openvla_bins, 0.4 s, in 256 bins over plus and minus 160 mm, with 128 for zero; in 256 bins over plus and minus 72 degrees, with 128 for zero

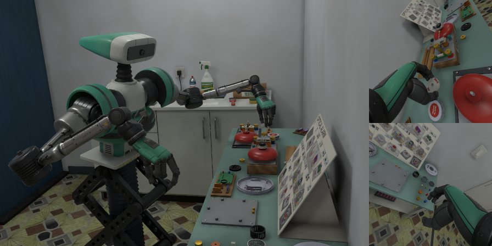R -66 167 1088, 7 96 28, 91 5 -40, 49, tips 15 14 124, 24 79 125, 6 79 125, -10 40 66, -21 39 60. L 398 1 1867, 13 96 23, -26 -19 95, 36, tips 16 -21 124, 23 -72 125, 6 -73 125, -10 -42 58, -22 -42 52. Base. Camera 648, -7 -96 -28

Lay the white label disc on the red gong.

128 128 128 128 128 128 132 128 128 128 128 128 128 128 128 128 128 128 128 128 128 128 79 122 146 135 172 143 57 128 128 128 128 128 128 128 128 128 128 128 128 128 128 128 128 128 128
